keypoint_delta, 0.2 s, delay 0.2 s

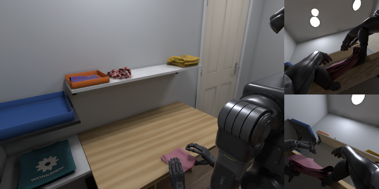R 254 681 745, -81 34 48, -29 -94 17, 92, tips 15 -7 125, 21 101 126, 4 100 125, -13 101 122, -28 100 104. L 164 715 707, -6 2 100, 0 100 -2, 78, tips 15 -1 124, 21 -93 126, 4 -93 125, -13 -94 122, -28 -95 107. Base. Camera 1493, -2 35 94, 100 5 0

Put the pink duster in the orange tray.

R500500500499496501502504500t500500500i500500500m500500500r500500500l500500500 L509490487501503497500512504t500500500i500500500m500499500r500500500l500500500 B500500500
